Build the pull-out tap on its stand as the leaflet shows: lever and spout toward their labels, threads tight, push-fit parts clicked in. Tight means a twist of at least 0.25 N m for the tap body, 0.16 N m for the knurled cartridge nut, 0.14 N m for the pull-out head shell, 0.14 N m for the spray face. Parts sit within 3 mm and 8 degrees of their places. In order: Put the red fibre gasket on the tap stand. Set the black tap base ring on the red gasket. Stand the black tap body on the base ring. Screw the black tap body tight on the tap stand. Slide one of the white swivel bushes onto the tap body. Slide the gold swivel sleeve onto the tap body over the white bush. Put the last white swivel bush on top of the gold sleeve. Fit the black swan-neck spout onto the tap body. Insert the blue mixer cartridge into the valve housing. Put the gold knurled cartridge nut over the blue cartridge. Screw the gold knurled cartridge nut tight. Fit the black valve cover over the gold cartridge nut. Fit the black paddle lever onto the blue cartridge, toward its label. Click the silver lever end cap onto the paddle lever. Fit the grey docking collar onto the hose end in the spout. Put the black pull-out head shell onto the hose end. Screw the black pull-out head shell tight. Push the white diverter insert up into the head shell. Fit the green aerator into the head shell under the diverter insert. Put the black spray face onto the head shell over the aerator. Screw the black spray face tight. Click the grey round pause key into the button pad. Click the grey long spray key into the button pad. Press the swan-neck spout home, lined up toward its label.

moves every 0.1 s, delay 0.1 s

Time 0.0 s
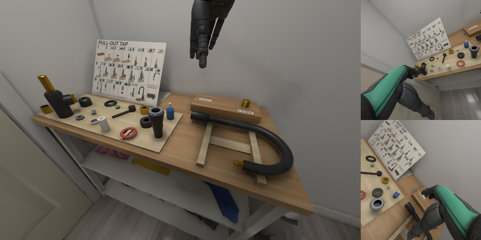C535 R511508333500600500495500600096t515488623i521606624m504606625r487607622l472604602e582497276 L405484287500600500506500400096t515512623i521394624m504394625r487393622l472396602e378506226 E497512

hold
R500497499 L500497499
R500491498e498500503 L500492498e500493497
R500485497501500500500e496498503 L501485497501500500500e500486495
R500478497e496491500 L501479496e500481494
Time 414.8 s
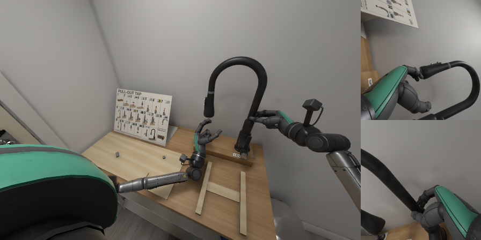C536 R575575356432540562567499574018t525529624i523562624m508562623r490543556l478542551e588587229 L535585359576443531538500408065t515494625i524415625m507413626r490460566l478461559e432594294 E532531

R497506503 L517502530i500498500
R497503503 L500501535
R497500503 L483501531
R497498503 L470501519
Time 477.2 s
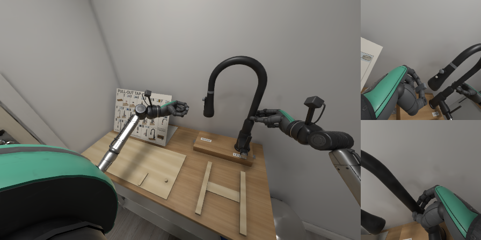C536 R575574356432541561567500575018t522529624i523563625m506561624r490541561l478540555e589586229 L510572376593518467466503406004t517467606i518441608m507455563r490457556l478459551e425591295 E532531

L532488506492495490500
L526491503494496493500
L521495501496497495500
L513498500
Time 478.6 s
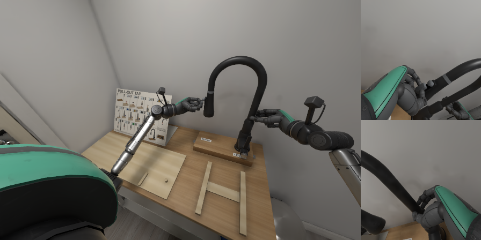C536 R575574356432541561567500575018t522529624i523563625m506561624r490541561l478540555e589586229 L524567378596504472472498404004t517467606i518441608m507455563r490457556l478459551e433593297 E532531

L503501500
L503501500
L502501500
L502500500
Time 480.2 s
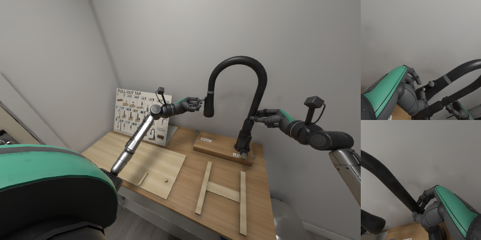C536 R575574356432541561567500575018t522529624i523563625m506561624r490541561l478540555e589586229 L522567378596504471471498404009t518471606i518436608m507456567r490458559l478460554e432593297 E532531

Lm500500506r500500504
Lm500500504r500500504l500500502
Lr500500502
Lr500500502l500500502
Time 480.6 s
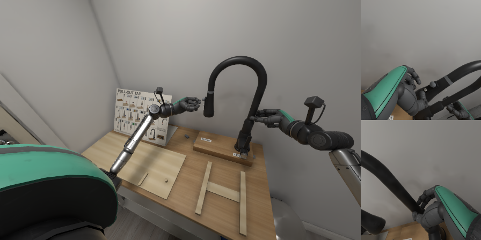C536 R575574356432541561567500575018t522529624i523563625m506561624r490541561l478540555e589586229 L521567379596504471471498404009t518471606i518436608m507457573r490459564l478460557e432593297 E532531

Lm500500501r500500502
L497503502501500501500t499503500i499497500l501500501
L491509504503502505500r500501501l501500501
L489518504507504511500r500501501
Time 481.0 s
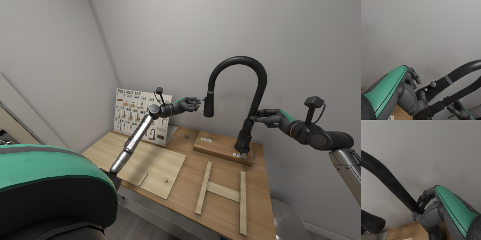C536 R575574356432541561567500575018t522529624i523563625m506561624r490541561l478540555e589586229 L520568379595506471471498404012t517472606i518434608m507457574r490459565l478460558e432593297 E532531

L494528502512506518500t500501500l500501501
L500538499516508523500
L502544500519510528500
L500548503521511532500
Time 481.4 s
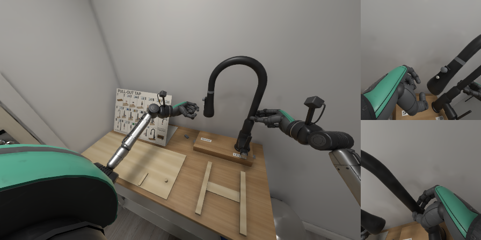C536 R575574356432541561567500575018t522529624i523563625m506561624r490541561l478540555e589586229 L519584379584543466459508409014t517474606i517433608m507457574r490460566l478461560e428588301 E532531

L494550507523512535500
L489550510524512536500
L485546515524512535500
L483541518523512534500
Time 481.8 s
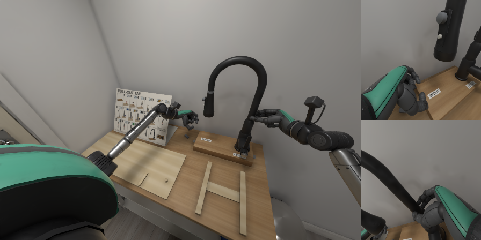C536 R575574356432541561567500575018t522529624i523563625m506561624r490541561l478540555e589586229 L514606383545586477439511422014t517474606i517433608m507457574r490460566l478461560e428581308 E532531

L482533519521511531500
L482528518518509527500
L484525517515507522500
L488524513511506516500
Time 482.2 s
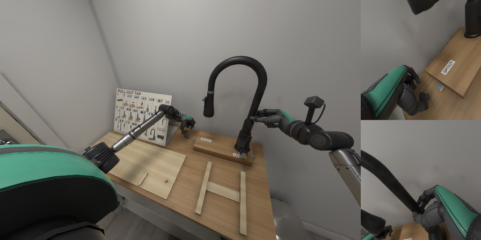C536 R575574356432541561567500575018t522529624i523563625m506561624r490541561l478540555e589586229 L506618390509600496427504432014t517474606i517433608m507457574r490460566l478461560e429578312 E532531

L493522508506503509500
L497518504503501504500
L499510502
hold
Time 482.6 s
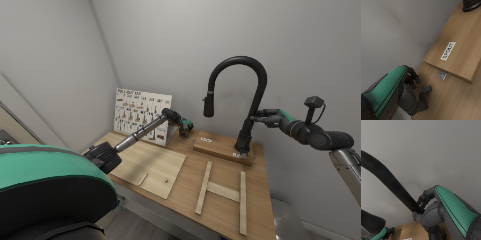C536 R575574356432541561567500575018t522529624i523563625m506561624r490541561l478540555e589586229 L503626393496600505424500435014t517474606i517433608m507457574r490460566l478461560e431578312 E532531

hold
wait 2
L499506501501501499500
L499511501502502499500
L499515501503503499500
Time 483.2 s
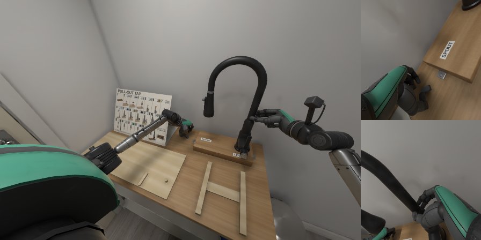C536 R575574356432541561567500575018t522529624i523563625m506561624r490541561l478540555e589586229 L503628393497600506423502436014t517474606i517433608m507457574r490460566l478461560e431579312 E532531

L499515501503503499500
L499514500502502499500
L499511500502501499500
hold
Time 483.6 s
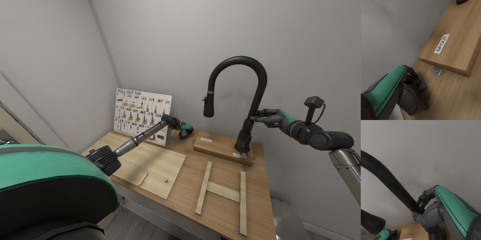C536 R575574356432541561567500575018t522529624i523563625m506561624r490541561l478540555e589586229 L503633393499600510421505439014t517474606i517433608m507457574r490460566l478461560e430580310 E532531

L499503501
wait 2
L500501501t501495501i501505500
L500499501
Li501505500
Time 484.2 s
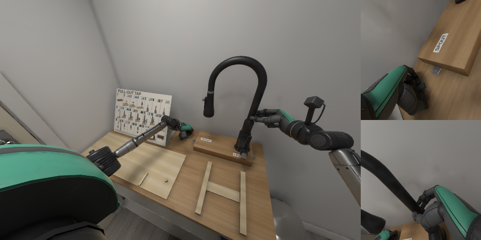C536 R575574356432541561567500575018t522529624i523563625m506561624r490541561l478540555e589586229 L503634393499599511421506439009t518470607i518437608m507457574r490460566l478461560e430581310 E532531

Lt500498500i500505500
Li500505500
Lt500498500i501505500
Lt500501499i500501499
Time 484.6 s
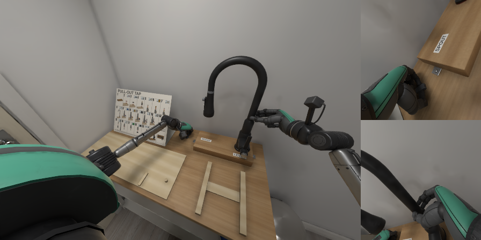C536 R575574356432541561567500575018t522529624i523563625m506561624r490541561l478540555e589586229 L503633393499599511421506439005t518469607i518441609m507457574r490460566l478461560e430581310 E532531

Lt500498498i500503498m500500498r500500498l501500498
Lt500496497i500504497m500500497r500500497
Li501503498m500500497r500500497l501499497
L499498501t501496499i501505498m500500497r500500497
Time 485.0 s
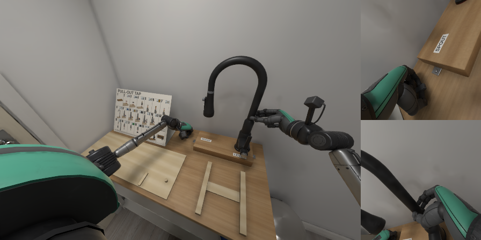C536 R575574356432541561567500575018t522529624i523563625m506561624r490541561l478540555e589586229 L503633393499599511421506439004t518468606i518441608m507457572r490460564l479461558e430581310 E532531

L499496501m500500497r500500497l501500498
L499493501m500500497r500500497l500500498
L500492501t500496498m500500497r500500497l500500498
L500489501
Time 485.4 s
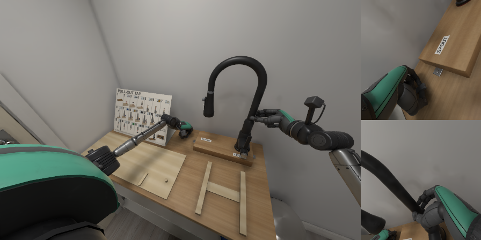C536 R575574356432541561567500575018t522529624i523563625m506561624r490541561l478540555e589586229 L503631393499599511421506439003t518467607i518442608m507456568r490460560l479460554e429580310 E532531

L500488501m500500497r500499497l500499498
L499492502
L499498501
Lm500499498r499499499l500499498
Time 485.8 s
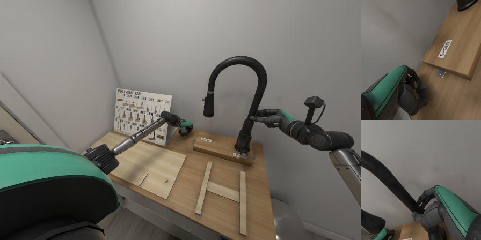C536 R575574356432541561567500575018t522529624i523563625m506561624r490541561l478540555e589586229 L503627393499599511421506439003t518467607i518441608m507456565r490459558l479459552e429579311 E532531

hold
L499499501499500499500i501507497r500499499l500499499
L500490499498499496500t500492496i502510495r500499499
L502479497496496492500r500499499
L504470493492493486500t500490495i502511494e489495498
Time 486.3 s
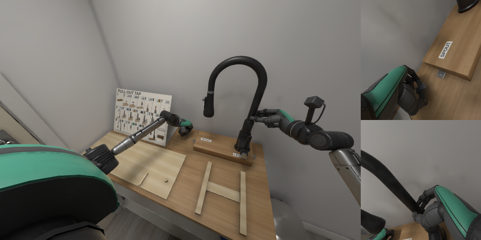C536 R575574356432541561567500575018t522529624i523563625m506561624r490541561l478540555e589586229 L503624392503600509422508438004t518467607i519442608m507455563r490458556l478458551e427579310 E532531

L506465490488491480500e487496496
L508460489484489476500
L511455489481488472500
L513450489478488469500
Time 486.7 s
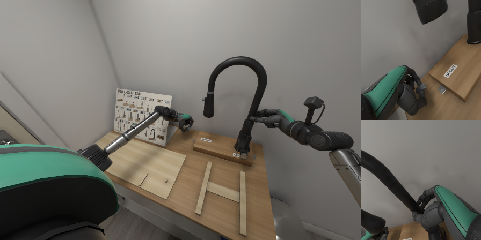C536 R575574356432541561567500575018t522529624i523563625m506561624r490541561l478540555e589586229 L507608388531595493435516425004t518467607i518442609m507455563r490458556l478458551e423578308 E532531

L514449490476488467500
L513450492475489467500
L511454493476490467500
L509461494478492470500
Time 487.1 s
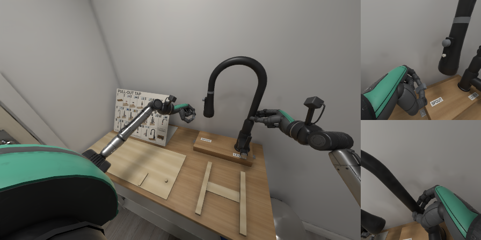C536 R575574356432541561567500575018t522529624i523563625m506561624r490541561l478540555e589586229 L515586382572564475457514411004t518467607i518442609m507455563r490458556l478458551e424583305 E532531

L508467495480493473500
L508473497484495477500
L509478497487496481500
L511485496491497487500
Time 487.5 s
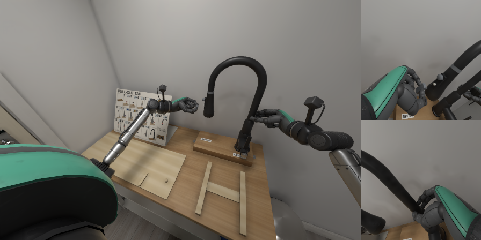C536 R575574356432541561567500575018t522529624i523563625m506561624r490541561l478540555e589586229 L518572380591530470467504406004t518467607i518442609m507455563r490458556l478458551e427587302 E532531

L513492495494498492500
L509498497
hold
hold
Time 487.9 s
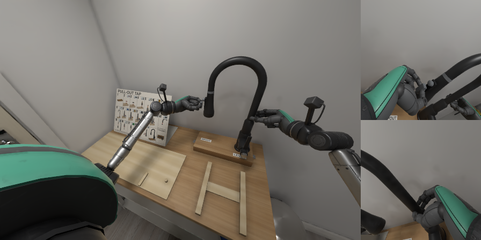C536 R575574356432541561567500575018t522529624i523563625m506561624r490541561l478540555e589586229 L523567378595515471471499404004t518467607i518442609m507455563r490458556l478458551e429590300 E532531

hold
L500501502
L501501502501501500500
L502500501
L503500500
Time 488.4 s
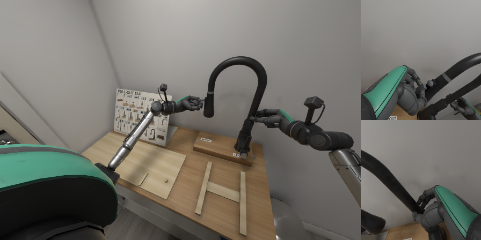C536 R575574356432541561567500575018t522529624i523563625m506561624r490541561l478540555e589586229 L524567378594515470470500405004t518467607i518442609m507455563r490458556l478458551e430590300 E532531

L503500500
L503501500
L502501500
L502501500
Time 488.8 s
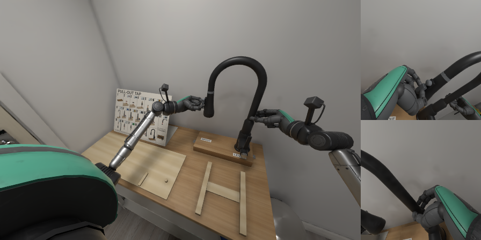C536 R575574356432541561567500575018t522529624i523563625m506561624r490541561l478540555e589586229 L525567377594515470470500405004t518467607i518442609m507455563r490458556l478458551e431590300 E532531

hold
hold
Lt501488494i503514492
Lt503479488i505521485m500500501r500500501l501501501
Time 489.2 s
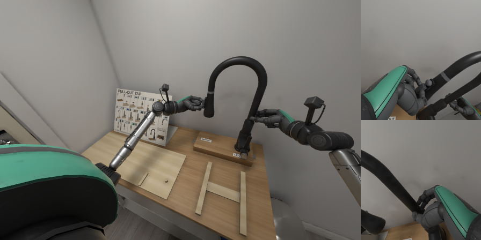C536 R575574356432541561567500575018t522529624i523563625m506561624r490541561l478540555e589586229 L525567377594515470470501405004t518467607i518442608m507455563r490458556l478458551e431590300 E532531

L503500499500501500500t504473482i507526479
L504500497500502500500i507526478m500499500r500499500
L506500496499503500500t503472481l500499500
L508500495i507527478m500500499
